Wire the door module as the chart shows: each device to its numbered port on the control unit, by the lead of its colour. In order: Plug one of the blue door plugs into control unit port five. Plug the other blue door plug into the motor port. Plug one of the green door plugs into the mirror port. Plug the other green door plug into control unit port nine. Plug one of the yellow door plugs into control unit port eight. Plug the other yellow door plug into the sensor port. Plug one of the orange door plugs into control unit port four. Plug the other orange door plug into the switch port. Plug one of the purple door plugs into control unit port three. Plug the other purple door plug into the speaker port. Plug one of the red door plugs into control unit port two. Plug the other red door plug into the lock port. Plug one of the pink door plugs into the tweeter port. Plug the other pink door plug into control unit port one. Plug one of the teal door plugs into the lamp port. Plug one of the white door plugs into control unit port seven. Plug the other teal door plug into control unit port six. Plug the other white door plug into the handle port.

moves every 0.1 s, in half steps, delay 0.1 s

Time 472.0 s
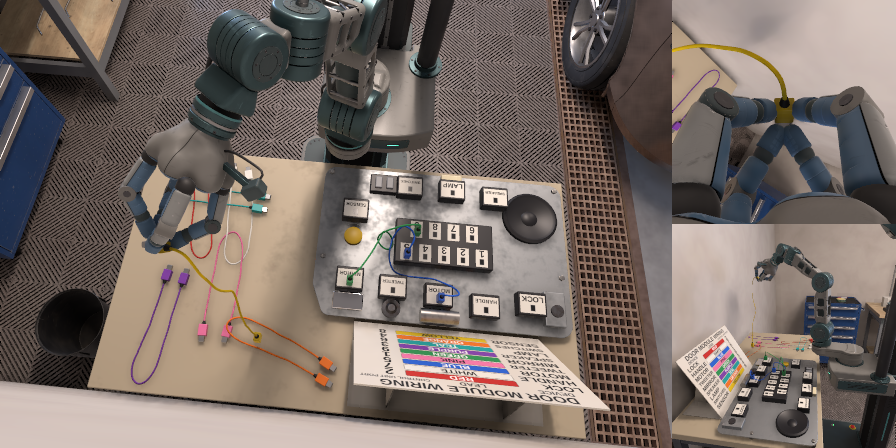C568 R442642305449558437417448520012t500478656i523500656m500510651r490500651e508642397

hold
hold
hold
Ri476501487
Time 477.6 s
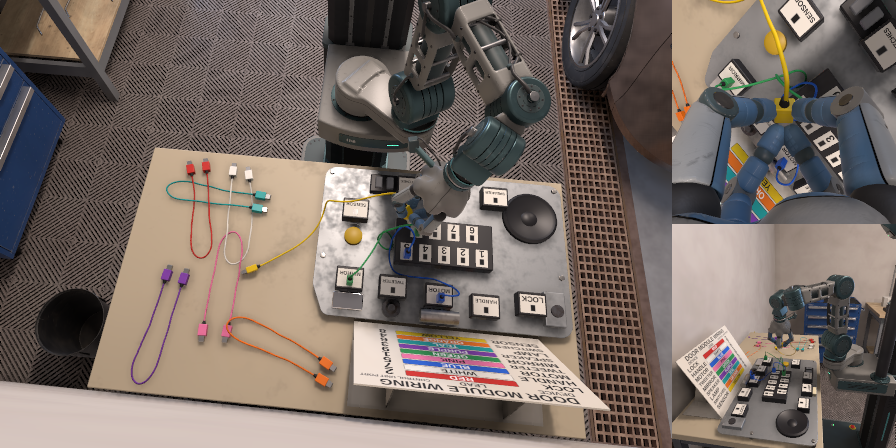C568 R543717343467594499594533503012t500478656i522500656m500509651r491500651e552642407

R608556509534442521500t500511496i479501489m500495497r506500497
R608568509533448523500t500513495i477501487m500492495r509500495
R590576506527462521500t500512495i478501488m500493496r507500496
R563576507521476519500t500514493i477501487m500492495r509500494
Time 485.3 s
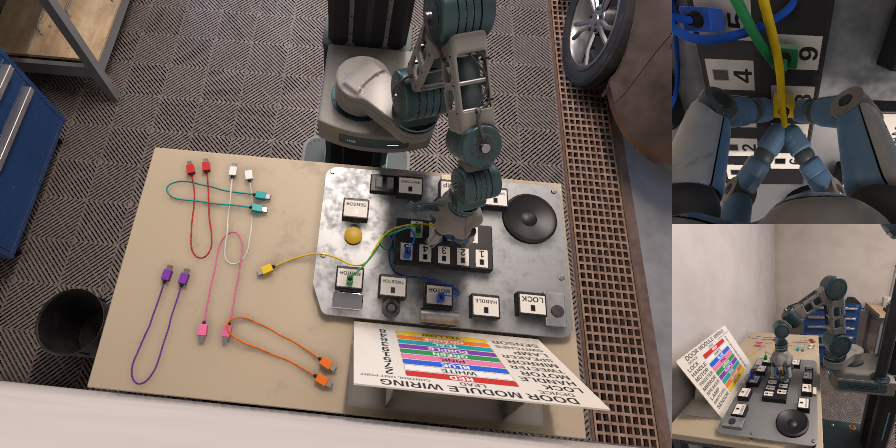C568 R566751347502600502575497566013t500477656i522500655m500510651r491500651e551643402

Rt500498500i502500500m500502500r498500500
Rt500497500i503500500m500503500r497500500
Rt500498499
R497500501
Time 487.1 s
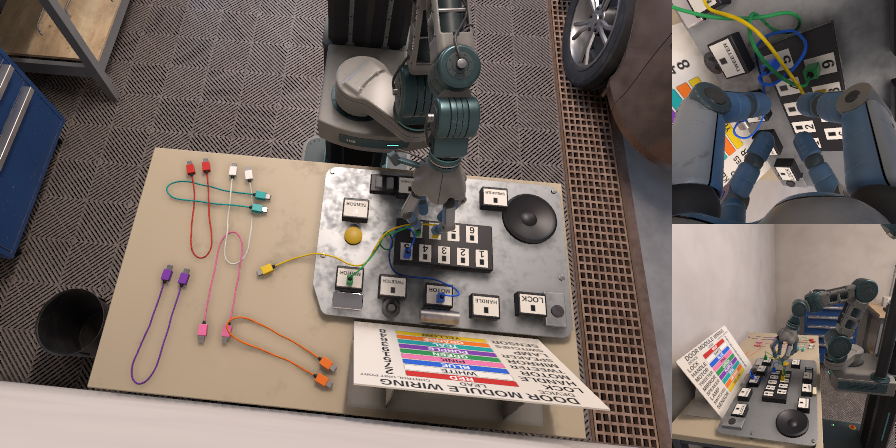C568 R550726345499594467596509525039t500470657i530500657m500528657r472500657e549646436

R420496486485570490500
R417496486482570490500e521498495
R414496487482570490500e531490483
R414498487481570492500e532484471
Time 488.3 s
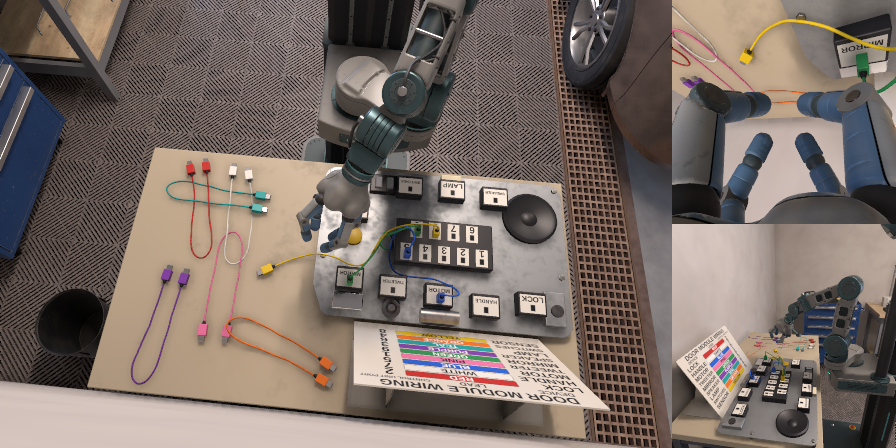C568 R491726335456579457529467410041t500470657i530500657m500530657r470500657e552642418

R393554479472558491500
R403574482480548491500
R430584486491532492500
R458580490500516493500
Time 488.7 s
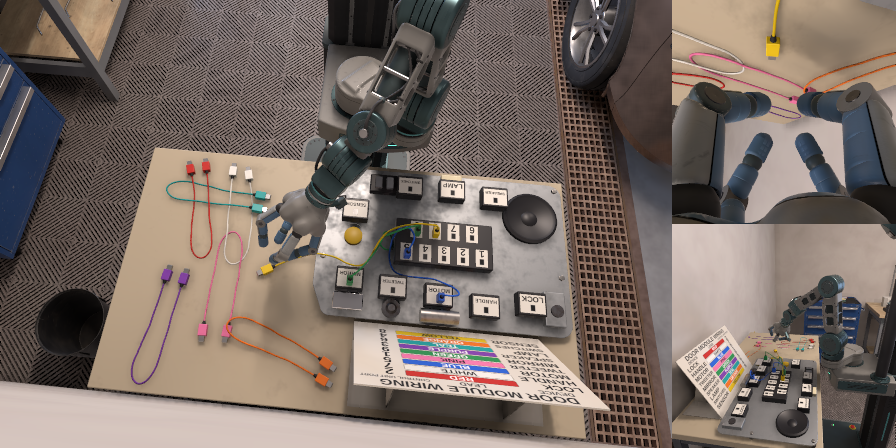C568 R466739331444575465486449415041t500470657i530500657m500530657r470500657e535644394

R482562495505506493500
R494542498506500495500
R501520498
hold
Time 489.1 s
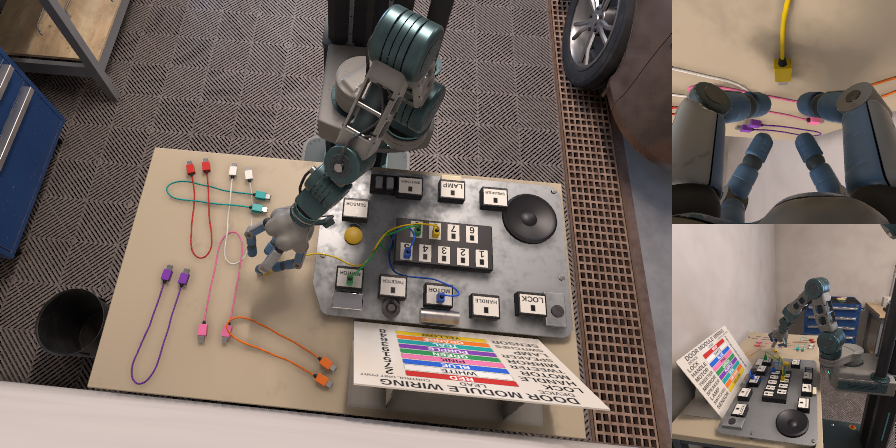C568 R462750331445578469479452415041t500470657i530500657m500530657r470500657e529647387

hold
hold
hold
R493512495502500501500
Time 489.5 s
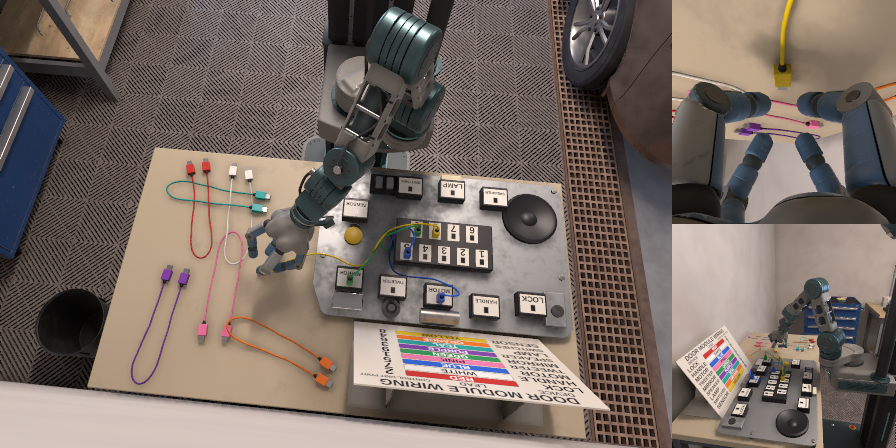C568 R462751330446578469480452414041t500470657i530500657m500530657r470500657e529647387

R488524492506500502500
R487534491508500503500
R493536493506500502500
R496530495503500502500
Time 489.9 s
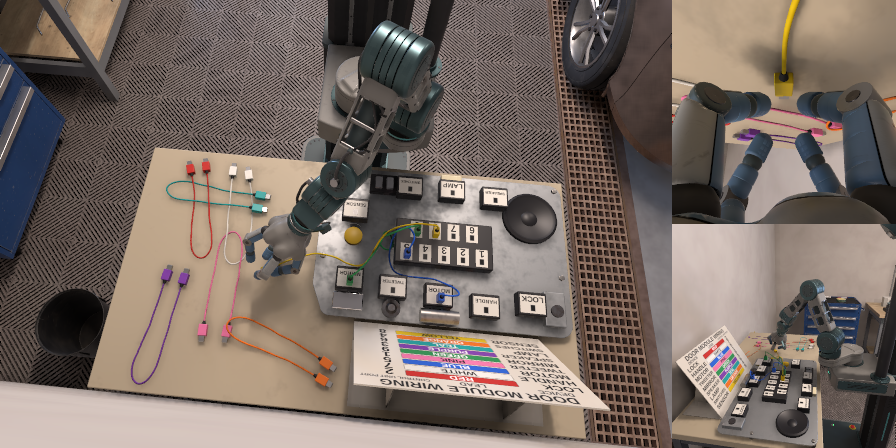C568 R460757329445579473481456412041t500470657i530500657m500530657r470500657e525650380

R498526499
R500520500
R502514501t500505500i495500500m500495500r505500500
R502508501t500511500i488500500m500489500r511500500
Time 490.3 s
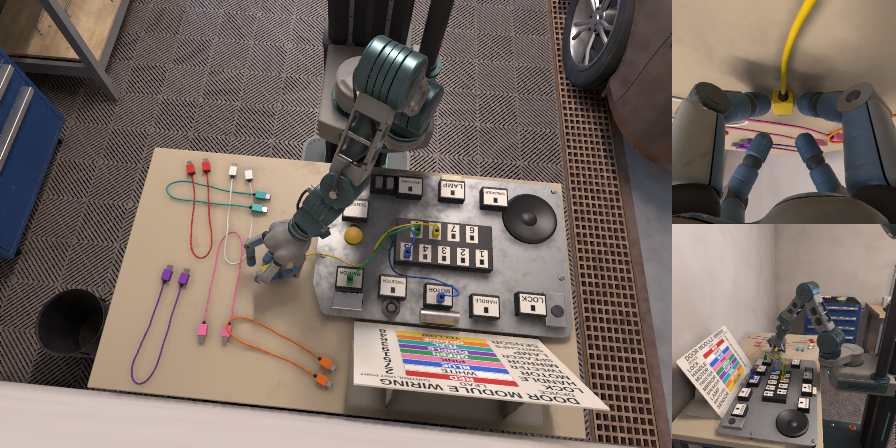C568 R460761329444578473481456412041t500470657i530500657m500530657r470500657e524652377

R503506502t500511500m500489500r511500500
R503504502t500503500i498500500m500497500r503500500
R503506502t500505496i490500494m500493495r507500495
Rt500513491i479500487m500483489r516500489
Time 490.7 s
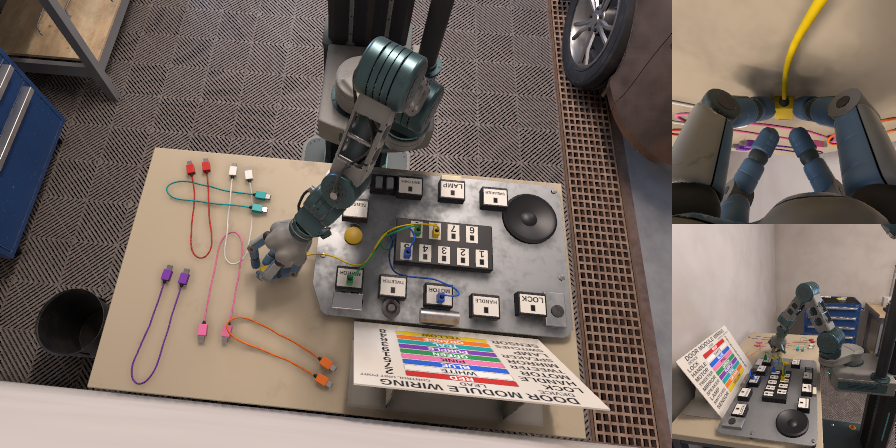C568 R460762329444578473481456412024t500477658i523500658m500520656r480500656e523652377

Rt500517489i473500483m500477485r523500485
Rt500516491i474500485m500484490r516500490
Rm500489493
Ri476500486r510500494
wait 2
R500490500499500502500
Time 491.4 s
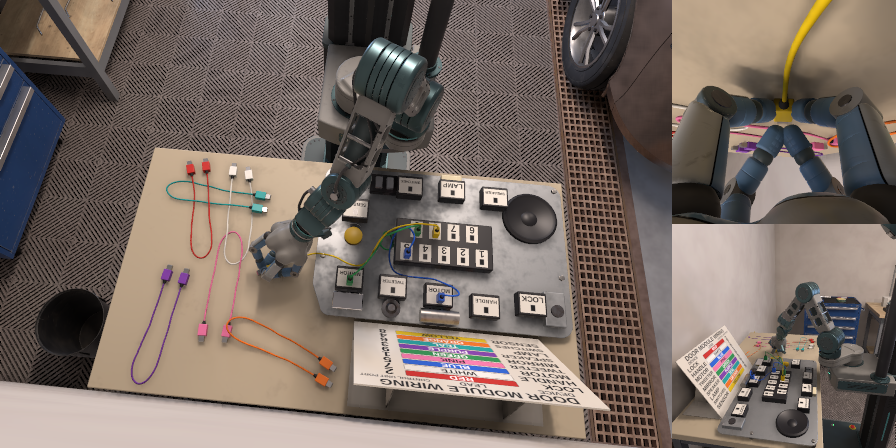C568 R461762329444578473481456412013t500478655i522500656m500509650r490500650e523652377

R501474503496502499500
R502446504487508494500
R506424509478514482500t500510496i483500491m500497498r504500498
R515416520475522466500t500508497i486500493m500500501r500500501
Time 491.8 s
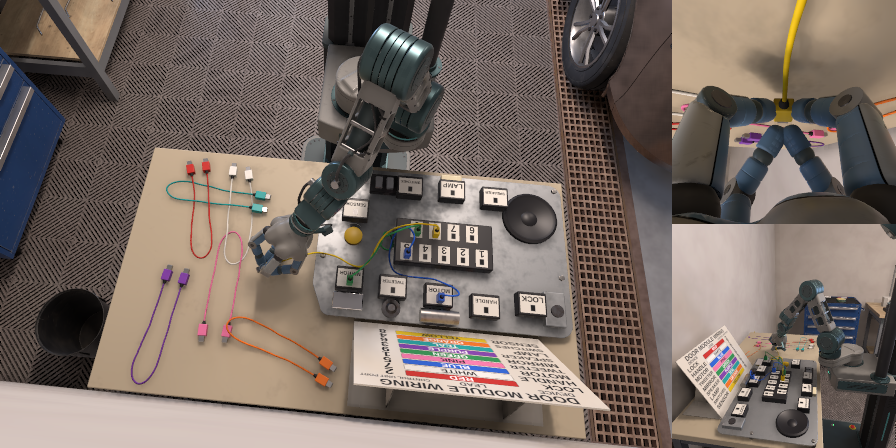C568 R461755329445578470476451416013t500478655i522500656m500509650r490500650e526649381

R527420531475528449500t500510496i483500491m500497498r503500498
R540434540480528440500t500513494i480500489m500493496r507500496
R549448549490524437500t500515493i477500488m500490494r510500494
R553466554499518438500t500516492i475500486m500488493r512500493
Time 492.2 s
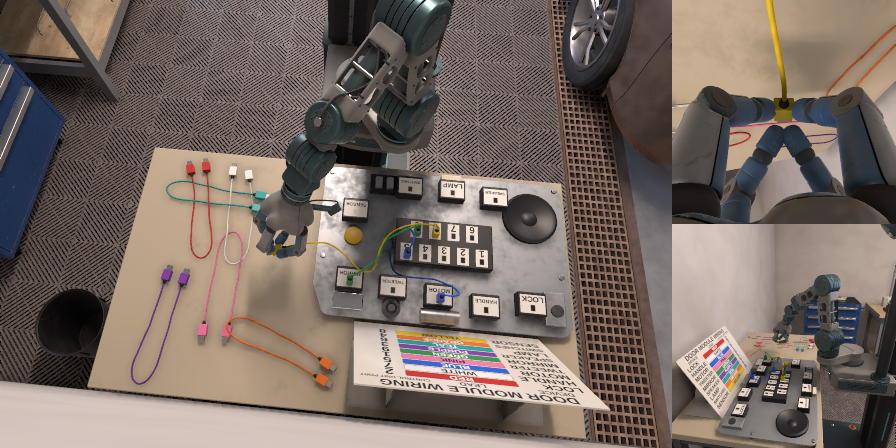C568 R469740336469588465444453432014t500477656i522500656m500510650r490500651e532642398

R551480552505514440500m500489493r511500493
R551494550511510442500
R547498547514506444500
R546502546518500446500
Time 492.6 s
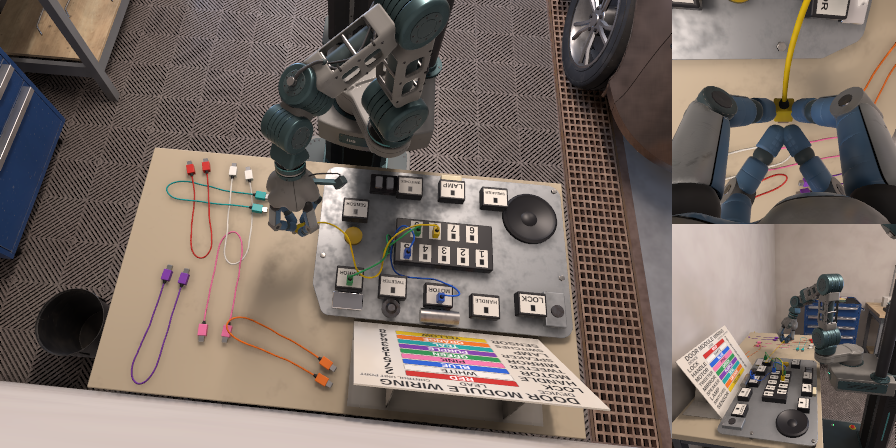C568 R481736347504595470424483437013t500478656i522500656m500509650r490500650e532642402

R544504545518496449500
R543506544520492450500
R539508542520488453500
R539512542518490459500
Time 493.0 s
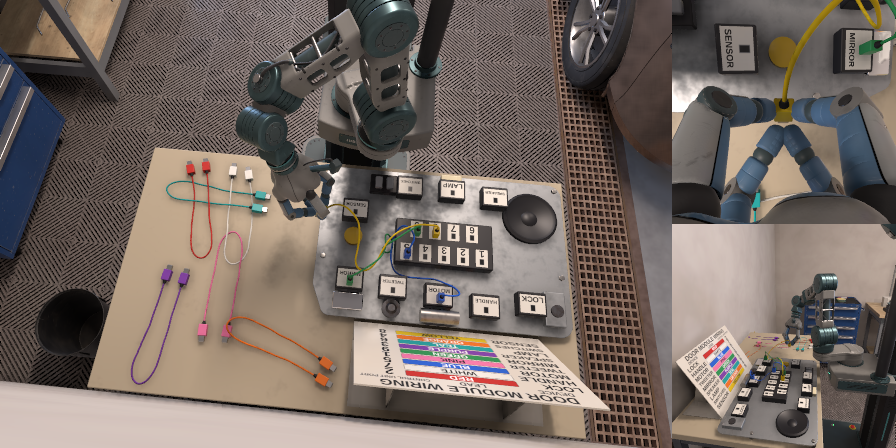C568 R491737357538591483426518435013t500478656i522500656m500509650r490500650e520642398

R538518536516494467500
R530520528513498475500t500513494i478499488m500493495r508500495
R517520517507500483500t500507497i487499493m500501500r499500500
R507512507504500491500t500505499i490499496m500504502r496500502
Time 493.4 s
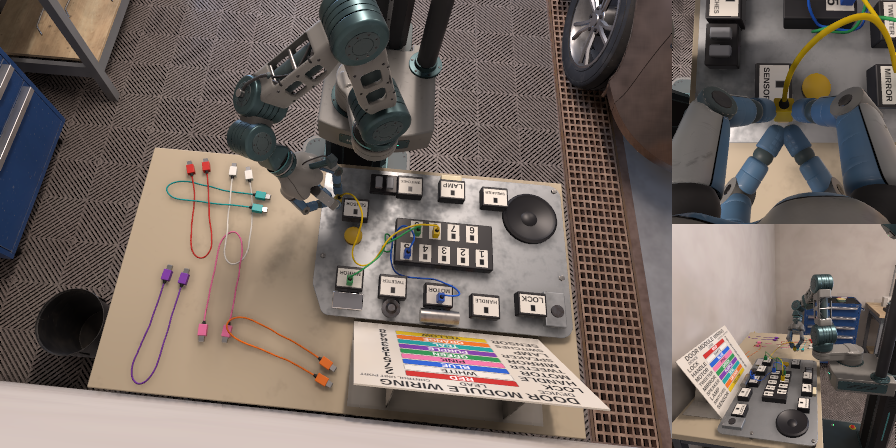C568 R499741364558581493435541436014t500477656i522500656m500510650r490500651e507644395

Ri490499496
Rt500506498i490499496
Ri490499495
hold
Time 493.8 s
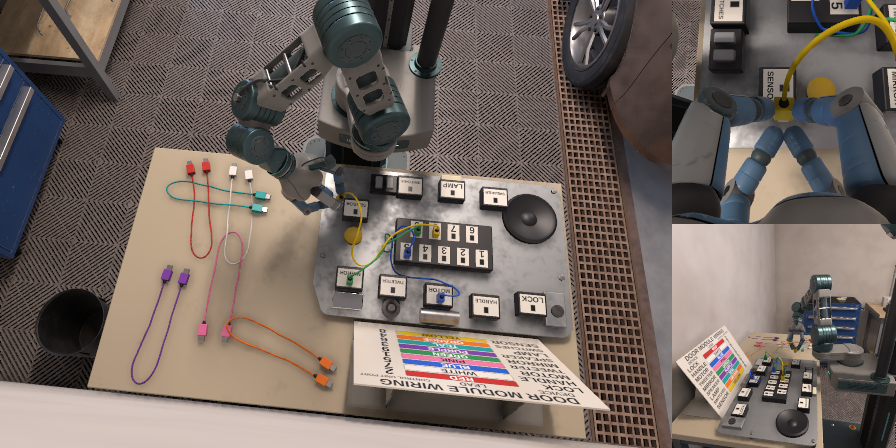C568 R499741364559580494436542436018t500476657i523500656m500513652r487500652e506645395

R506502499i491499496m500501501r499500501
R518502498499498502500t500505498i492499497m500502501r498500501
R532502496499496502500i493499497m500503501r497500501
R542502495t500504498i493499497
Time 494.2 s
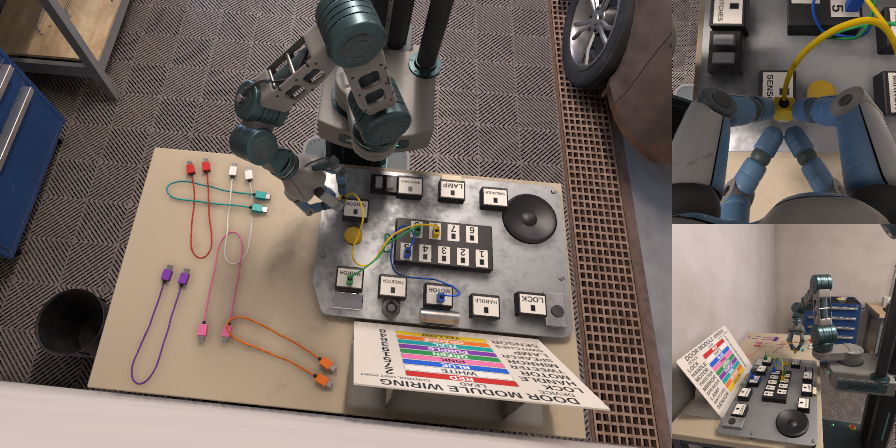C568 R502741364559581494436542435019t500476657i523500656m500514653r485500653e507645395

R542508495500496500500i493499497m500502501
R537516496500496500500i494499497
R525522495499496502500i494499497r499500500
R512524496i494498497m500501500
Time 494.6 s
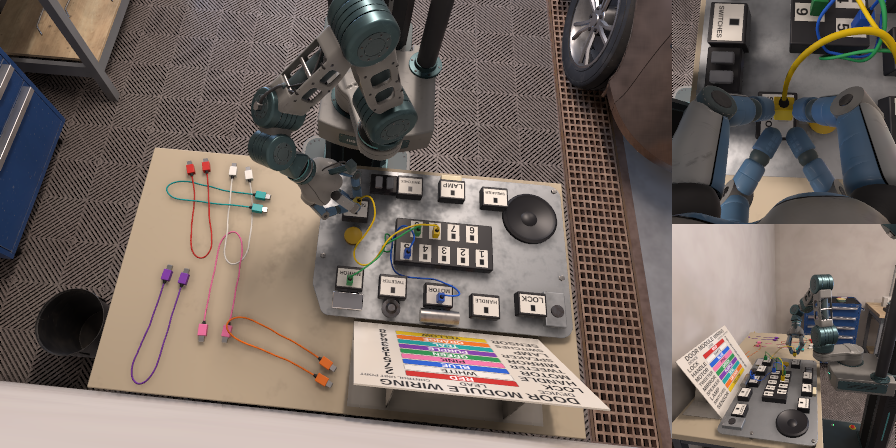C568 R510745362558581496438541433021t500476657i523500656m500516654r483500653e513644394

R503524499500498500500i493498497m500500499
R499522502i493498497
R497518501i493498497
R500514500i493498497
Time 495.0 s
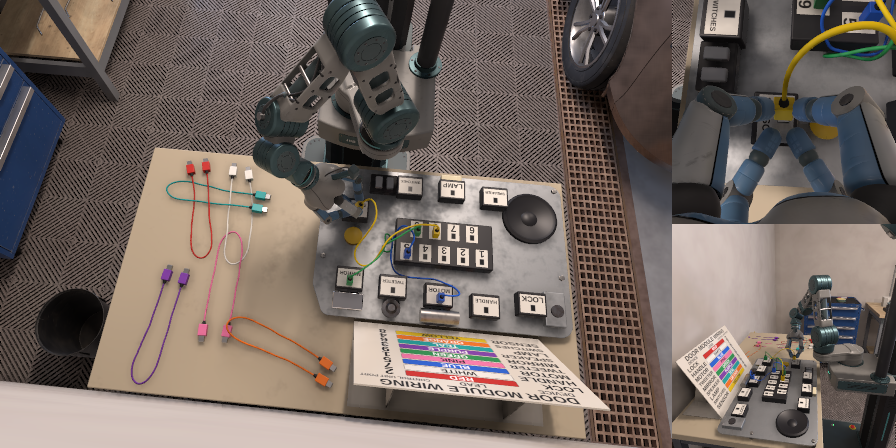C568 R511749362559581496439541433021t500476657i523500656m500516653r483500653e511645393

R500512500i493498497
R500510500i493498497m500500501
R500508500i493498497
R498506499t500505498i492498497m500499500r501500500
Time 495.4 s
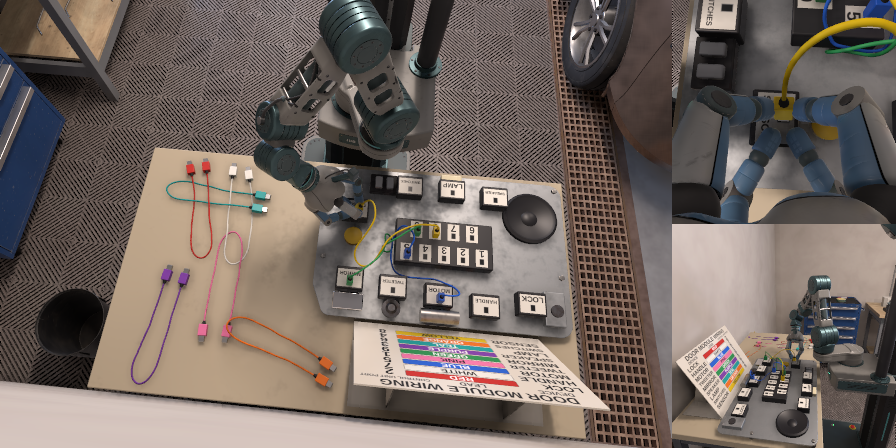C568 R511751363559581496439541432021t500476657i523500656m500517653r483500653e509645392

R498504499498500506500t500507497i490498496m500497499r503500499
R497500501500500514500t500508497i488498495m500495498r505500498
R497498501501500523500t500509496i487498494m500494497r506500497
R497496501501502530500t500510496i485498493m500494497r506500497
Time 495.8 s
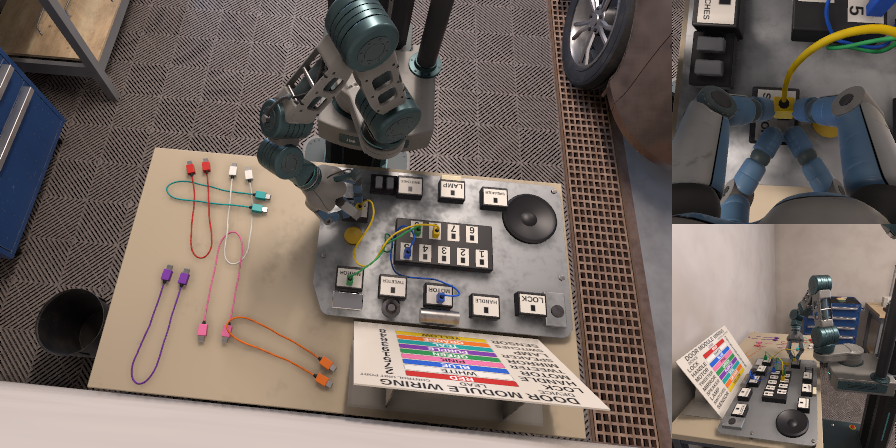C568 R510751363552586496436536432017t500476656i523500656m500512652r487500652e515644394

R496496499500502532500t500511495i484498492m500495497r505500497
R497496501501500534500i485498493r504500498
R497496501502500536500i485498493m500497498
R497496501501502537500i485498493
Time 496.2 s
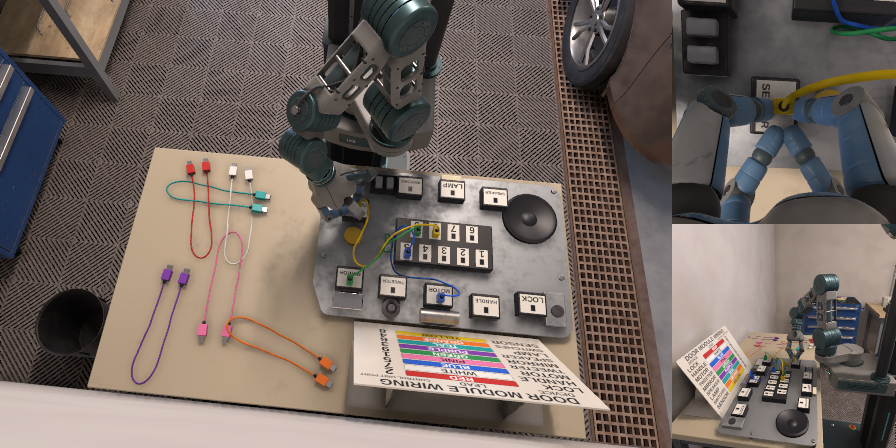C568 R509751363533594496429522433015t500477656i522500656m500511651r489500651e527642398

R498496499501502537500i485498493
R501496498502500540500t500510496i485498493
R503496499503500541500t500511495i483500492m500496498r504500498e563502539
R506494499503500541500
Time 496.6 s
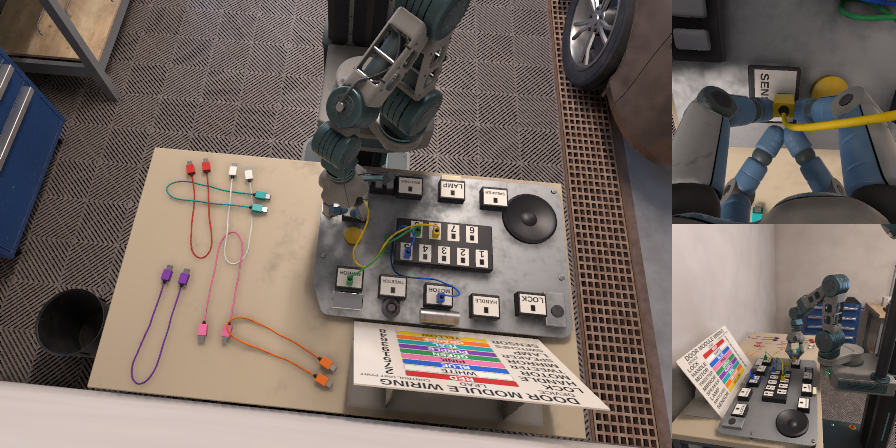C568 R509749363504600498425501434015t500477656i522500656m500511651r489500651e544642408

R506496502501500530500
R498500499500500510500
hold
R497502501499500497500
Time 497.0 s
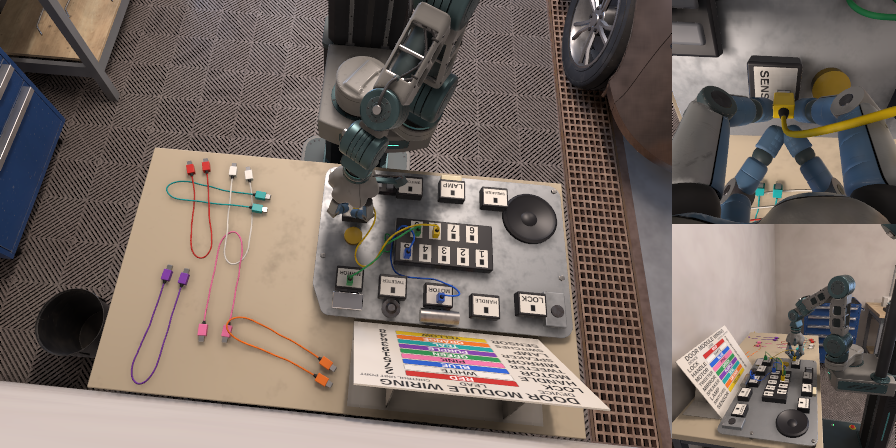C568 R509749363493600498426493434014t500477656i522500656m500510651r489500651e549642411

hold
hold
R498502499
R498502499t500514494i479500490m500493496r508500496
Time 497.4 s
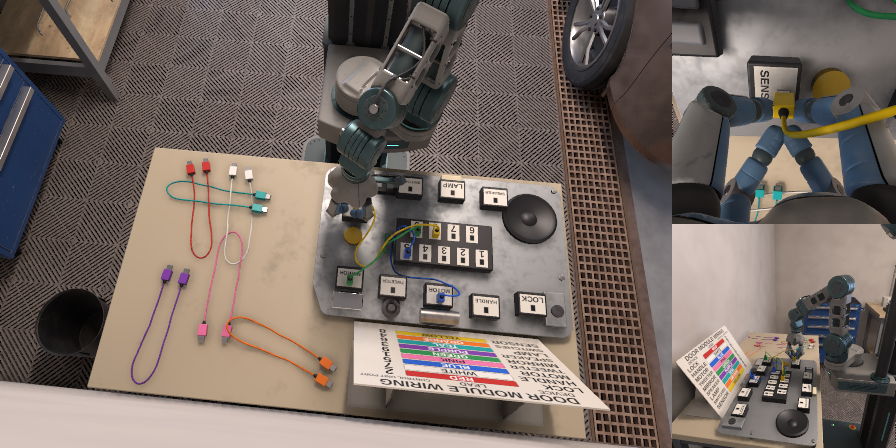C568 R509749363494600498426494433014t500477656i522500656m500510651r489500651e548642411

R498502499502500501500t500521489i469500482m500483489r517500489
R498504499t500522489i468500481m500482488r518500488
R498508499t500522488i468500480m500482488r518500488
R498512499
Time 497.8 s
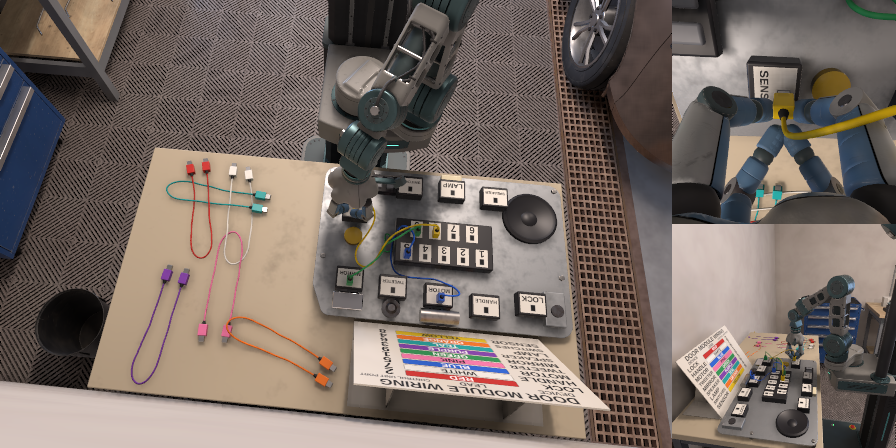C568 R509749363493600499426494433012t500478656i521500655m500509650r491500650e548642411

R498516499
R500516500
R500516500
R500518500
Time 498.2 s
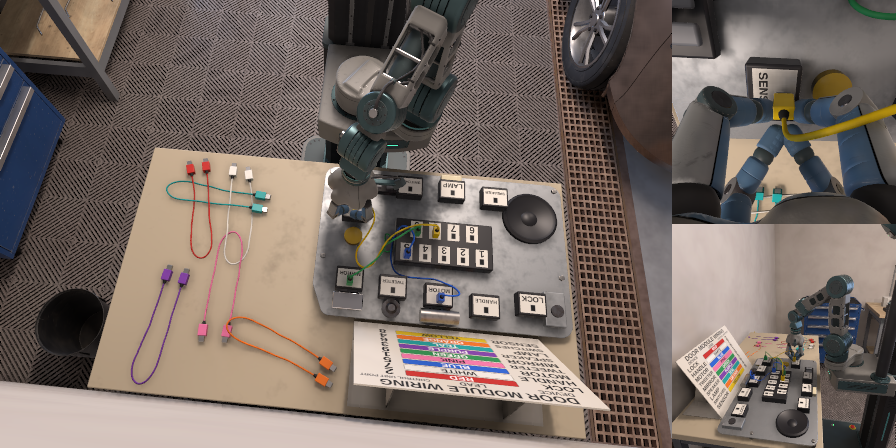C568 R509751363493600498426494433012t500478655i521500655m500509650r491500650e547642410

R500518500
R500516500
hold
hold
R500508500
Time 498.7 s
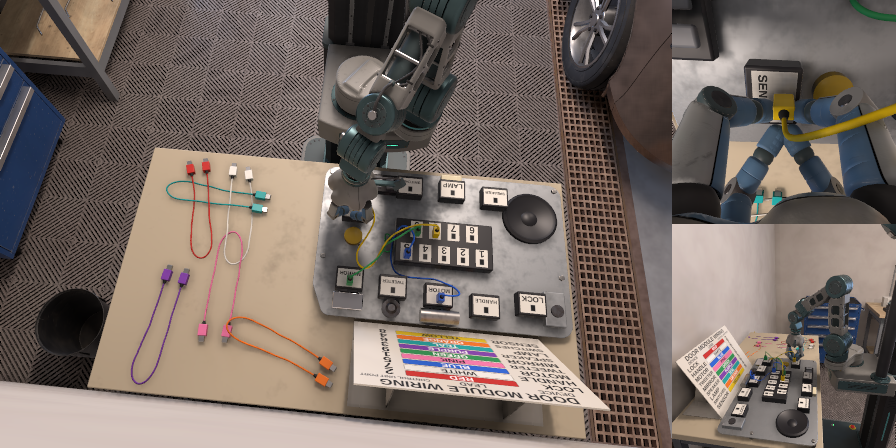C568 R509752363494600498426494433012t500478655i521500655m500509650r491500650e547642409

R498502499
R498500499
R498498499
hold
hold
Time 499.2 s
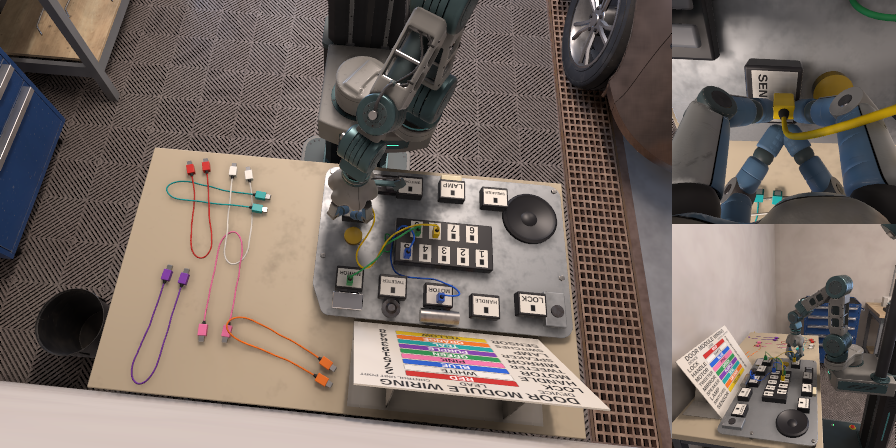C568 R509751363493600499426494433012t500478655i521500655m500509650r491500650e547642409

Rm500483488
Rt500515493i477500487m500491494r509500494
Rt500503499i494500497m500507503r493500503
Rt500494502i506500502m500519507r482500507
Rt500493502i508500502m500519507r482500507
Rt500494501i508500501
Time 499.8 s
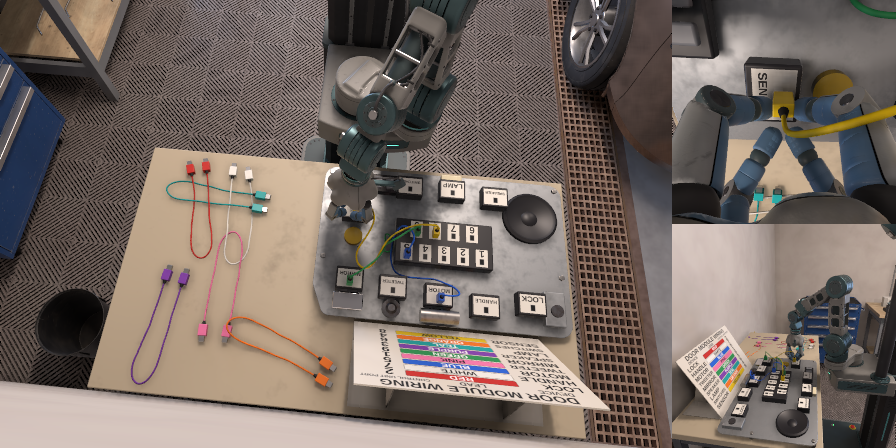C568 R509751362493600499426494433031t500472657i526500657m500523656r477500656e547642409

R502500501i505500501
Rt500499500i501500500
Rt500501500m500501500
Rr499500500
